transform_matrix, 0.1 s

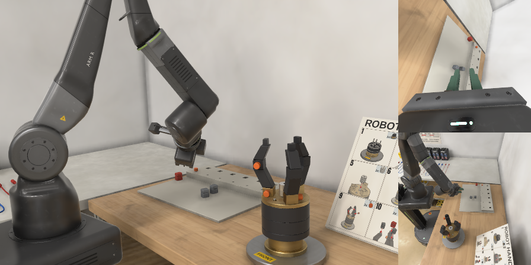R 475 -53 156, 61 53 -59, 59 20 78, 23. Base. Camera -393 -896 466, 72 67 -19, 67 -74 -4
matrix: -0.536 0.587 0.607 0.475 0.822 0.201 0.532 -0.053 0.191 0.784 -0.590 0.156; gripper: 0.023
base: 0.000 0.000 0.000

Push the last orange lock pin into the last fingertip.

matrix: -0.370 0.706 0.604 0.508 0.814 -0.068 0.577 -0.007 0.449 0.705 -0.549 0.138
